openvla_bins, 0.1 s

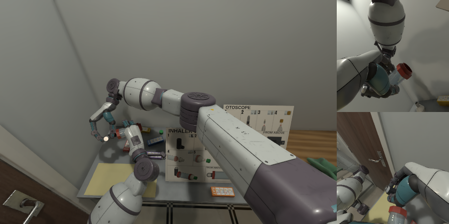R -301 120 628, 30 95 0, -93 29 -22, 20, tips 21 35 153, 34 75 155, 9 76 154. L -209 98 679, -53 -6 85, 23 95 21, 40, tips 22 -25 153, 34 -86 154, 9 -86 154. Base. Camera 737, 0 -76 -65

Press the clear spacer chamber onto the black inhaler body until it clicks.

128 128 128 128 128 128 12 128 128 128 128 128 128 128 128 128 126 129 128 128 128 128 54 128 128 128 128 128 128 128 128 128 128 128 128
